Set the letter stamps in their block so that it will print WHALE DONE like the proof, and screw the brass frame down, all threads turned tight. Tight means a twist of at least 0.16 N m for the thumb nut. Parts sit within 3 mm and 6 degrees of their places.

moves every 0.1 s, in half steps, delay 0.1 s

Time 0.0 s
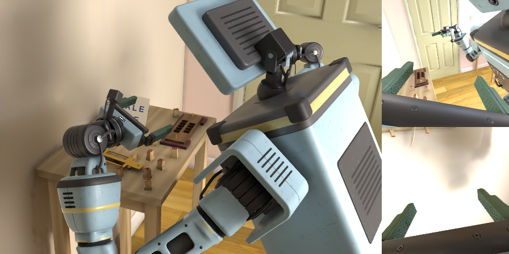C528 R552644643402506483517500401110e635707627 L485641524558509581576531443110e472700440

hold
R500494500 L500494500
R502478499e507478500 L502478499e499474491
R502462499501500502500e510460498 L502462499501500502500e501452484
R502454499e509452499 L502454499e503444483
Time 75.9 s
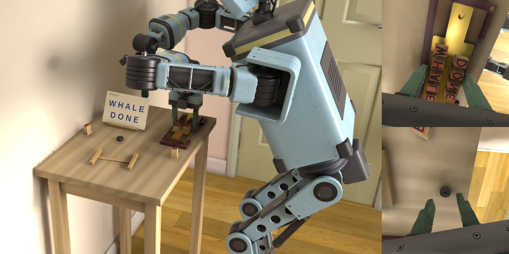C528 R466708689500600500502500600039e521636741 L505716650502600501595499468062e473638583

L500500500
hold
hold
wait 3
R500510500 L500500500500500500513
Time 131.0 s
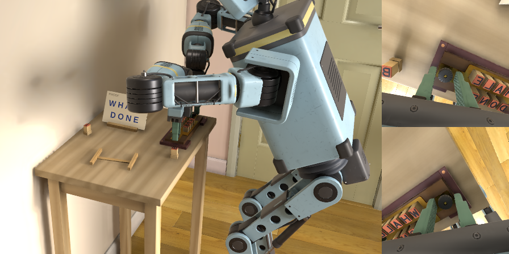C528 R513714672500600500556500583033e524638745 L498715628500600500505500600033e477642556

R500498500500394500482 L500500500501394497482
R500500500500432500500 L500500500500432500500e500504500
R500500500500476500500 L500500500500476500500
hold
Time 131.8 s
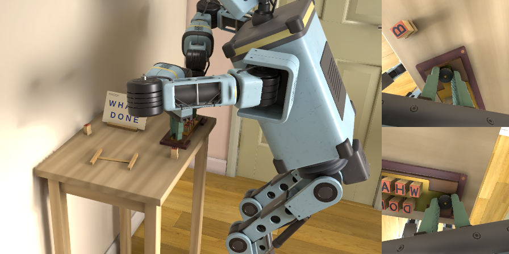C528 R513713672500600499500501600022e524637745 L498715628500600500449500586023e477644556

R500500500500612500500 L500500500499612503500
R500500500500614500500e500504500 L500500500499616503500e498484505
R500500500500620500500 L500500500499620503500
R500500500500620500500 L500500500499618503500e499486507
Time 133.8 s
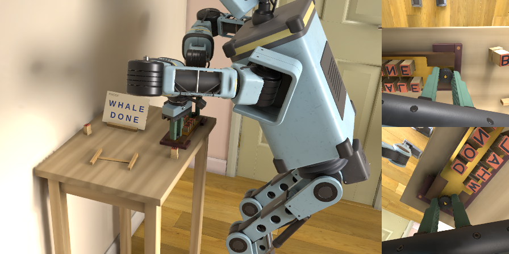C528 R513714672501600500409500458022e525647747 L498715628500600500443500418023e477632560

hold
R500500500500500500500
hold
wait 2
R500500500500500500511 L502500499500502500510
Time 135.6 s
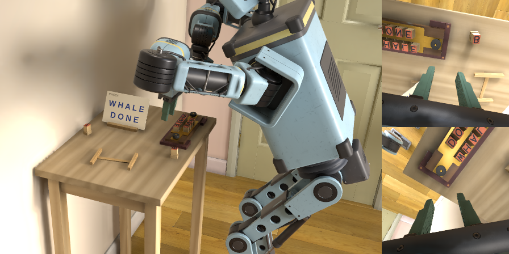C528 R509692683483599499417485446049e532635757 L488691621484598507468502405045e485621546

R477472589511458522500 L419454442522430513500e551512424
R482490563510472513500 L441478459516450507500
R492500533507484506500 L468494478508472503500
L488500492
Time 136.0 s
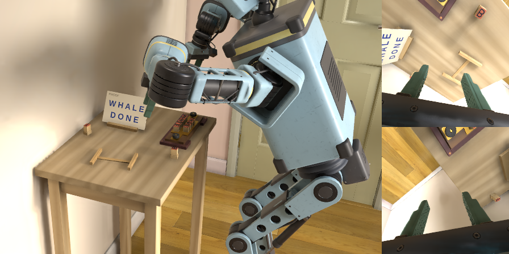C528 R505686700469595499437479425059e550633772 L473682611472595510513514402060e495623529

R499500503
L500502500500500500500
hold
hold
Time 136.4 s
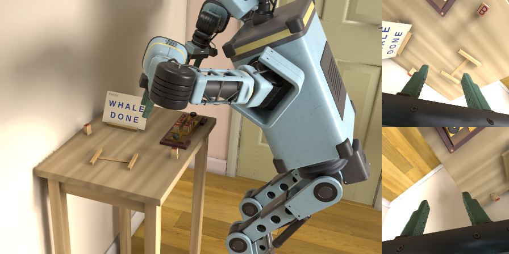C528 R505686701469595499438479424059e551633773 L473682610471595510515515402060e496623528

hold
hold
hold
hold
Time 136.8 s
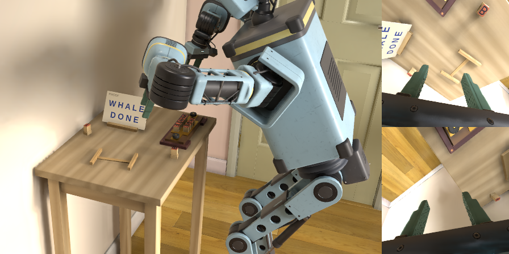C528 R505686701469595499438479424059e551633772 L473683610471595510515515402060e496623528

hold
hold
hold
hold
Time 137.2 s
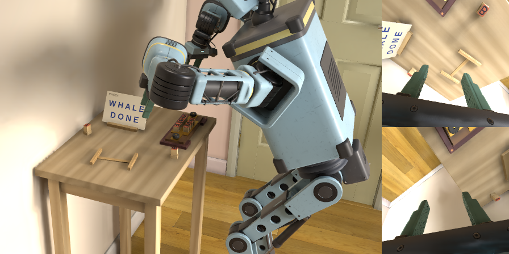C528 R505686701469595499438479424059e551633772 L473683610471595510515515402060e496623528

done
